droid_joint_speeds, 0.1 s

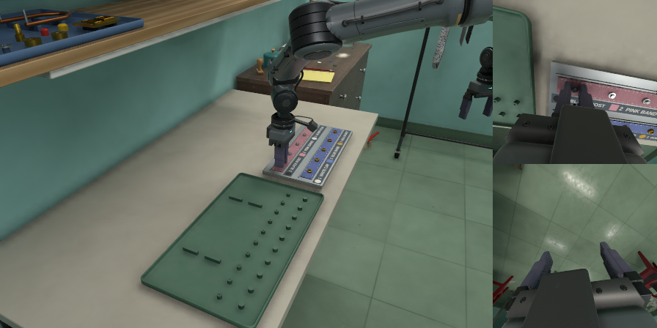R joints 17 1 3 84 -1 -101 -2, 527 -268 75, 0 0 -100, 0 -100 0, 94. L joints 61 63 -94 74 -58 -4 150, 435 508 35, 0 0 -100, 77 -63 0, 18. Torso joints 511. Base. Camera -502 835 627, 83 -19 -52, -23 -97 -1

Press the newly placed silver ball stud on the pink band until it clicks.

[0.00, 0.00, 0.00, 0.00, 0.00, 0.00, 0.00, 0.00, 0.04, 0.05, 0.02, 0.08, -0.06, -0.02, 0.02, 0.71, 0.000, 0.000, 0.000, 0.00]
